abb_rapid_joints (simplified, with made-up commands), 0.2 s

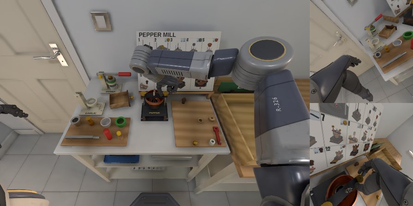R joints 1 103 -105 69 78 -103 126, 549 -48 153, 1 0 -100, 48 -88 0, 27, tips 16 26 125, 24 67 126, 6 67 125, -10 41 62, -21 40 57. L joints -81 -59 137 108 74 -103 -11, 328 480 196, 0 0 -100, -100 0 0, 96, tips 15 12 123, 21 -106 124, 4 -106 125, -13 -107 122, -28 -104 102. Torso joints 559. Base. Head 0 49. Camera 111 3 578, 66 0 -75, 0 -100 0
T_ROB_R: MoveAbsJ [1.0,103.3,-104.9,69.4,77.5,-103.0,125.5], v10, fine, tool0;
T_ROB_R: g_MoveTo 26.9;
T_ROB_R: Set_thumb [15.6,25.5,124.6];
T_ROB_R: Set_index [23.8,67.5,125.5];
T_ROB_R: Set_middle [6.3,67.2,125.0];
T_ROB_R: Set_ring [-10.3,41.1,62.2];
T_ROB_R: Set_little [-21.5,39.6,56.6];
T_ROB_L: MoveAbsJ [-80.6,-59.1,136.9,108.3,74.1,-103.1,-11.3], v10, fine, tool0;
T_ROB_L: g_MoveTo 96.0;
T_ROB_L: Set_thumb [15.0,12.1,123.1];
T_ROB_L: Set_index [21.1,-105.7,124.2];
T_ROB_L: Set_middle [4.0,-106.2,125.3];
T_ROB_L: Set_ring [-12.5,-106.9,121.5];
T_ROB_L: Set_little [-28.1,-104.4,102.2];
Set_torso [559.0];
Set_base [0.0,0.0,0.0];
Set_head [0.1,48.7];

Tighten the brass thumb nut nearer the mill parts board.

T_ROB_R: MoveAbsJ [9.4,104.7,-102.7,81.9,71.5,-91.8,110.9], v300, fine, tool0;
T_ROB_R: g_MoveTo 26.2;
T_ROB_R: Set_thumb [14.9,25.7,124.6];
T_ROB_R: Set_index [23.7,66.9,125.1];
T_ROB_R: Set_middle [6.2,67.4,124.9];
T_ROB_R: Set_ring [-10.5,40.9,63.8];
T_ROB_R: Set_little [-21.6,39.8,58.3];
T_ROB_L: MoveAbsJ [-80.6,-59.1,136.9,108.4,74.0,-103.2,-11.2], v10, fine, tool0;
Set_head [0.3,48.7];
